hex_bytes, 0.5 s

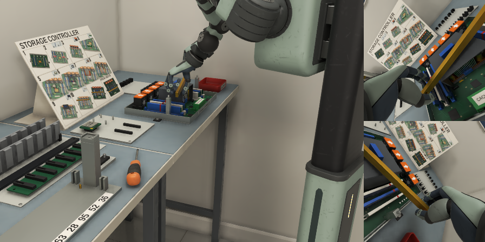R 48 378 1601, 0 100 0, -98 0 19, 4, tips 13 30 104, 20 48 106, 5 46 105, -8 34 55. L -3 400 1340, 0 100 1, 98 0 -19, 27, tips 12 -20 104, 20 -59 105, 5 -60 105, -8 -34 55. Base. Camera 481, 1 36 93, 100 -2 0

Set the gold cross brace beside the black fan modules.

800800800800800800F728008008008008008008008008008008008008047FC8247FD7F881CBE280C7D97FA80083180080183B801800800800800800800
